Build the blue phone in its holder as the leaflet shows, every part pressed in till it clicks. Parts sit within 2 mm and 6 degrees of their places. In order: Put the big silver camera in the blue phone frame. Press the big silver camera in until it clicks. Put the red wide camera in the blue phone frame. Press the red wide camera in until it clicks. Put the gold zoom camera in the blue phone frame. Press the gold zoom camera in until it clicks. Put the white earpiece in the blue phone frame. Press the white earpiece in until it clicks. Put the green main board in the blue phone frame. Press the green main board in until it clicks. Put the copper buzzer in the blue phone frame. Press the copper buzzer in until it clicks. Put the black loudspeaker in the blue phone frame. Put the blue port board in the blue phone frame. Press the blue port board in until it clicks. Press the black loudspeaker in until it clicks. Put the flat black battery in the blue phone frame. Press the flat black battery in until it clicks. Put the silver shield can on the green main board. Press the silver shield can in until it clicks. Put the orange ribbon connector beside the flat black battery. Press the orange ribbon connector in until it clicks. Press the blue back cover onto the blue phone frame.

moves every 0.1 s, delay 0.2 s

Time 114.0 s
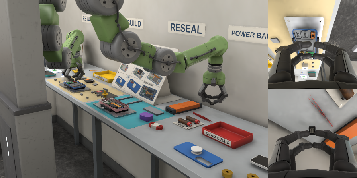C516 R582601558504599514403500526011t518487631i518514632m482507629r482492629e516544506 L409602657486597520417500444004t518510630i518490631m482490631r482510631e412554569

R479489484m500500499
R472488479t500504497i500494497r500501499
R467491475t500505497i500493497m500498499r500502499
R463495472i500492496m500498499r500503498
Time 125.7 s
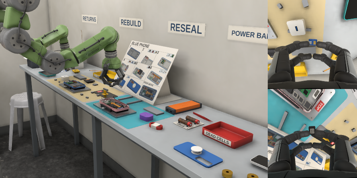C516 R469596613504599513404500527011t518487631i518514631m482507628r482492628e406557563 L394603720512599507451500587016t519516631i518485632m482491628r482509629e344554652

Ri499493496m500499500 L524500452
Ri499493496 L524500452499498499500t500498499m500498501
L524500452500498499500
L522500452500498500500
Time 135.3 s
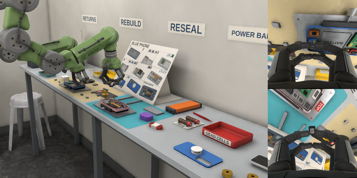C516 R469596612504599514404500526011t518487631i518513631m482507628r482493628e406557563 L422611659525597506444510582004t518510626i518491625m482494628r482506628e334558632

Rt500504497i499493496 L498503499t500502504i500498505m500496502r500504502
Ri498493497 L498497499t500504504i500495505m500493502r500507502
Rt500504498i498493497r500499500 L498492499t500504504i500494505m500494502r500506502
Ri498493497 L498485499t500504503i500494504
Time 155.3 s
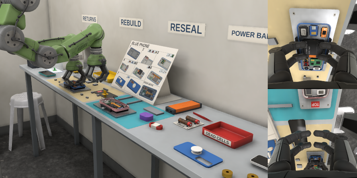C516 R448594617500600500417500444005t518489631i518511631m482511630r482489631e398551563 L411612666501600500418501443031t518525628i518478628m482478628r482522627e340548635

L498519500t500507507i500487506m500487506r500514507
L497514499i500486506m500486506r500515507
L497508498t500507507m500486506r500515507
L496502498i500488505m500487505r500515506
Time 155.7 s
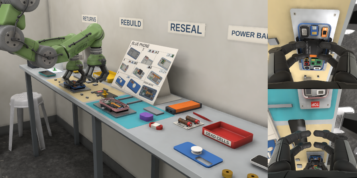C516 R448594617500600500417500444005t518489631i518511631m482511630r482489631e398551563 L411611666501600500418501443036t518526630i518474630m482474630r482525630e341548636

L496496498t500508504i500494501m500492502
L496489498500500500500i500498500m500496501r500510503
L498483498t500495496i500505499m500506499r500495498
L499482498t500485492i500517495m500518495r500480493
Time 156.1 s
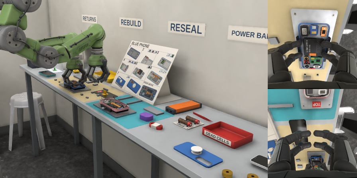C516 R449595618500600500417500444005t518489631i518511631m482511630r482489631e398551563 L410609666500600500418500443052t518533635i518465634m482463634r482538635e340547635

L499487499t500500496i500502497m500503497r500496497
Lt500503500i500501498m500501498r500499498
Lt500501502i500501500m500502500r500498500
Lt500500501i500500501m500501500r500499500
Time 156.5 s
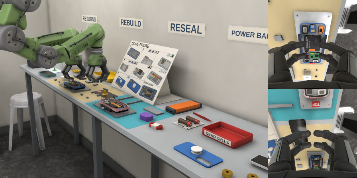C516 R449594617500600500417500444005t518489631i518511631m482511630r482489631e398551563 L410603666500600500418500443040t518528630i518472630m482472631r482529631e340544635

L499499499i500499500
L499499499m500498500
Li500499500
hold
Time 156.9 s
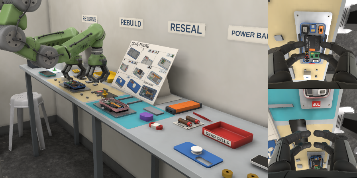C516 R449594618500600500417500444005t518489631i518511631m482511630r482489631e398551563 L410603666500600500418500443040t518527631i518472631m482473631r482527631e339544635

B503505500
B507515500
B512526500
B517536500
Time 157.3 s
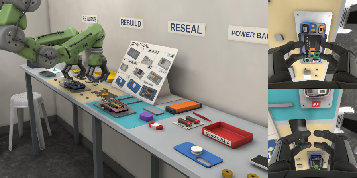C516 R449594619500600501417500444005t518489631i518511631m482511630r482489631e398551566 L410603667500600500418500443040t518528631i518472631m482472631r482528631e339544638

B522544500
B525551500
B527556501
B528558501
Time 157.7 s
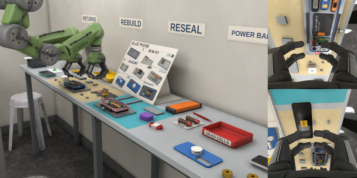C516 R445594640500600500417500444005t518489631i518511631m482511630r482489631e395551586 L406603688500600500418500443040t518528631i518472631m482472631r482528631e336544658

B529559500
B528558500
B527555500
B524549500
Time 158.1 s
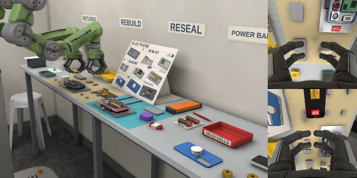C516 R441594668500600500418500443005t518489631i518511631m482511630r482489631e390551613 L402603716500600500418500443040t518528631i518472631m482472631r482528631e331544686

B521543500
B517535500
B512525500
B506514500
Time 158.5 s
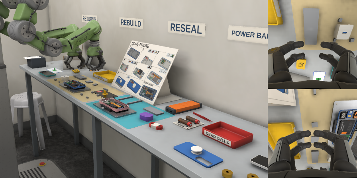C516 R437594691500600500418500443005t518489631i518511631m482511630r482489631e386551634 L398603739500600499418500442040t518528631i518472631m482472631r482528631e328544706

hold
hold
hold
hold
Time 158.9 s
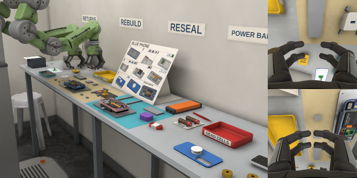C516 R436594693500600500418500443005t518489631i518511631m482511630r482489631e386551638 L397603741500600500418500443040t518528631i518472631m482472631r482528631e327544710

hold
hold
hold
hold
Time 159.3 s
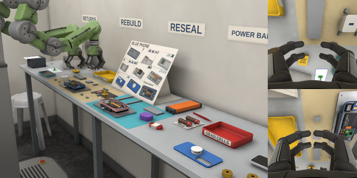C516 R437594693500600500418500443005t518489631i518511631m482511630r482489631e386551638 L398603741500600500418500442040t518528631i518472631m482472631r482528631e327544710

hold
hold
R508500490 L498488503t500495500i500505500m500505500r500495500
R517500481 L495478510500502500500e502499503
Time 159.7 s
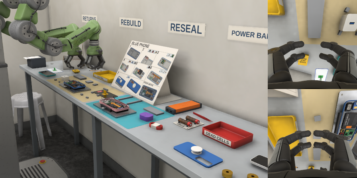C516 R437594692500600500418500443005t518489631i518511631m482511630r482489631e386551638 L397603741500600500418500443040t518527631i518472631m482472631r482527631e327544710

R526499471 L489481524501505501500t500496500i500505500m500505500r500495500
R531499465 L483489538501507501500t500500499i500503499m500503499r500497499
R532499460 L480494546501508501500t500495497i500510495m500510495r500490495
R531500458 L477498547502508501500t500499500i500501500m500501500r500499500
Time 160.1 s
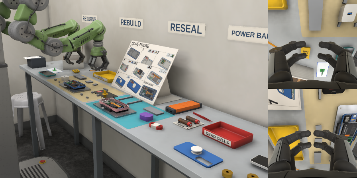C516 R447594682499600501418500443005t518489631i518511631m482511630r482489631e388551636 L394596751500600500415500448030t518523631i518477631m482477631r482522631e328544712

R529500456 L474499546502509501500t500497499i500507498m500506498r500494498
R526500454 L470499545502509501500t500502501i500496502m500496502r500504502
R523499452 L466500541503509501500
R520499450 L463499538503509501500t500502501r500505502
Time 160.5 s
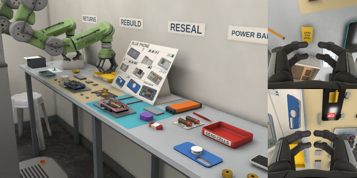C516 R459595663499600501417500443005t518489631i518511631m482511630r482489631e391549632 L383595771499600502409500459022t518520629i518482629m482482629r482517629e329545717

R518499449 L461499535502509501500i500498501m500498501
R516500449 L460499534502509501500
R514500449 L459500534503509501500
R512499449 L460500535503509501500
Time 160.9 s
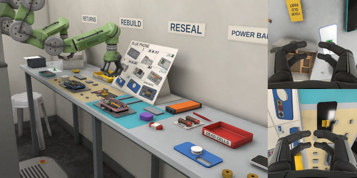C516 R468595638499600501418500443005t518489631i518511631m482511630r482489631e394548628 L365595789499600505404501473028t518522630i518478630m482478631r482522631e326547721

R510499448 L462500537503510501500
R510499448 L464499538502510501500
R511499448 L466499540502510501500
R513500449 L469499542503510501500
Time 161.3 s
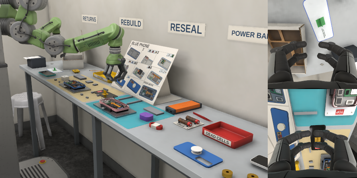C516 R472594619499600501418500443005t518489631i518511631m482511630r482489631e397546623 L351595803500600507401501486028t518522630i518478631m482478631r482522631e325548728

R516500450 L472499544503510501500
R518500450 L474499545503510501500
R519499452 L477499547503509500500
R519499456 L480499548503509500500
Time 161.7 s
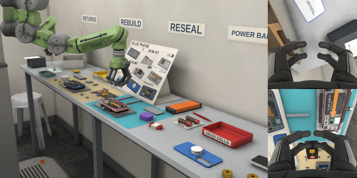C516 R479595597499600501418500443005t518489631i518511631m482511630r482489631e406544616 L339595822500600510400500501028t518522630i518478631m482478631r482522631e324547742

R515499466 L481499547503509500500
R511499477 L483501544503508500500
R505499488 L488509533503506500500
R501499496 L493517520502504500500
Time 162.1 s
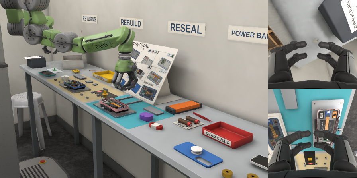C516 R486595582499600501418500443005t518489631i518511631m482511630r482489631e415541609 L331595842502599512401500514028t518522630i518478631m482478631r482522631e322541759

L497522509
L499520502
L501512499
hold
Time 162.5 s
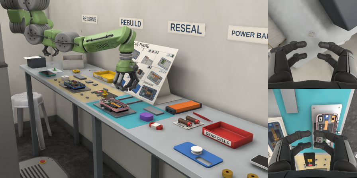C516 R486594581500600500418500443005t518489631i518511631m482511630r482489631e415541608 L329603848503599513402500517028t518522630i518478631m482478631r482522631e321542763

hold
hold
hold
hold
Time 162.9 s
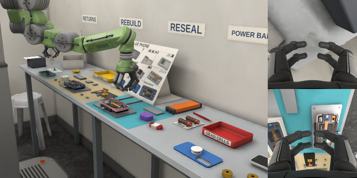C516 R486594581500600500418500443005t518489631i518511631m482511630r482489631e415541608 L330604848502599514401500517028t518522630i518478631m482478631r482522631e321542763

hold
hold
R500500500
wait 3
L500501499500508500500t500497499i500502499m500502499r500498499
L502501499500517500500t500495499i500505498m500505498r500494498
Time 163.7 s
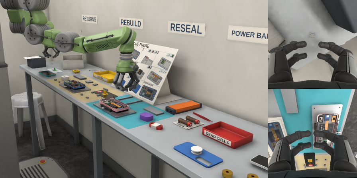C516 R486595581500600500418500443005t518489631i518511631m482511630r482489631e415541609 L330604848502599514401500517028t518522630i518478631m482478631r482522631e321542763

L503502498500526500500t500498500i500502499m500502499r500498499
L504503497500532500500t500501501i500500501m500499501r500501501
L504503496500534500500r500502501
L504502496500535500500i500499501
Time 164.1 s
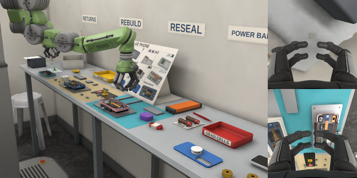C516 R486595581500600500418500443005t518489631i518511631m482511630r482489631e415541609 L331605847507599512414500550023t518519630i518481630m482481630r482519630e321543763

L504503496500535500500
L503503496500535500500
L503503494500535500500
L502502494500535500500
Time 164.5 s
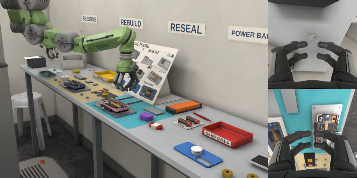C516 R486595581500600500418500443005t518489631i518511631m482511630r482489631e415541609 L333607846512599507450500587025t518520631i518480630m482479631r482520630e320543765

L501503494500535500500
L500503494500535500500
L500503494500534499500
L499503494500532500500
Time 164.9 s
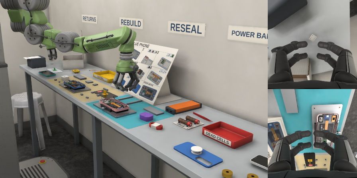C516 R486595581500600500418500443005t518489631i518511631m482511630r482489631e415541609 L334608843513599500500500600025t518520631i518480630m482479631r482520630e320543766

L499501496500526500500
L499500497500518500500
L499500498500509500500
L499500498500503500500
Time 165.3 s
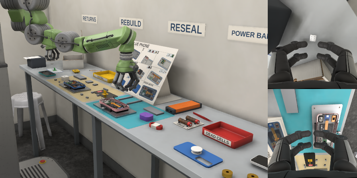C516 R486595581500600500418500443005t518489631i518511631m482511630r482489631e415541609 L334609841513599494540500592025t518520631i518480630m482479631r482520630e321542768

hold
hold
hold
L500508500
L500516500
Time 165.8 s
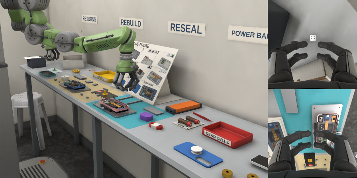C516 R486595581500600500418500443005t518489631i518511631m482511630r482489631e415541609 L334609841513599494541500591025t518520631i518480630m482479631r482520630e320542768

L500517500
L499512500
L499506500
hold
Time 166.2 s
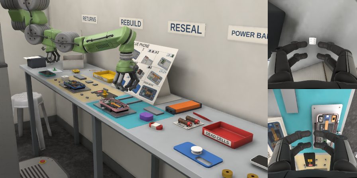C516 R486595581500600500418500443005t518489631i518511631m482511630r482489631e415541609 L334616842513599494541500591025t518520631i518480630m482479631r482520630e321543769

hold
Lt500497500i500503500m500503500r500498500
Lt500495500i500505500m500505500r500495500
Lt500495500m500505500
Li500505500m500505500r500495500
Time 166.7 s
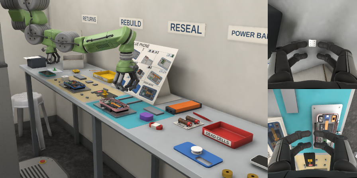C516 R486595581500600500418500443005t518489631i518511631m482511630r482489631e415541609 L334617842512599494541500591019t518518630i518482630m482482631r482518630e321543769

Lt500498500i500504500m500505500r500495500
Lt500497500
Lt500501499i500502499m500501499r500499499
Lt500499498i500505497m500503498r500497498
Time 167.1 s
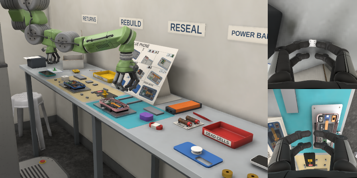C516 R486595581500600500418500443005t518489631i518511631m482511630r482489631e415541609 L334616842512599494541500591013t518515631i518485631m482488631r482512630e321543769

Lt500496497i500508495m500506496r500495496
Lr500495497
Lt500493497i500509496m500505498r500495498
L500496499
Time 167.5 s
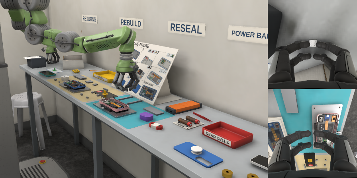C516 R486595581500600500418500443005t518489631i518511631m482511630r482489631e415541609 L334617842512599494541500591013t518516630i518486630m482492627r482508627e321543769

L500492499i500510496
L499487499m500502499
L499484499
L499483499t500494497i500509495m500501500r500499500
